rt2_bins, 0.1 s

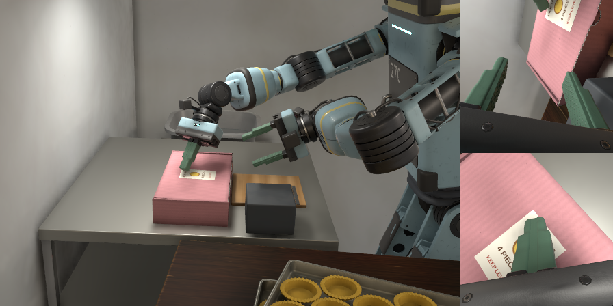R 632 104 85, 31 59 -75, 88 -47 0, 0. L 464 160 157, 91 1 -41, -41 0 -91, 60. Base. Camera 494 1331 580, 2 -94 -35, -100 -3 3

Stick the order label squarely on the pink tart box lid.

0 128 120 126 128 128 128 255 128 128 128 128 128 128 115 128 128 128
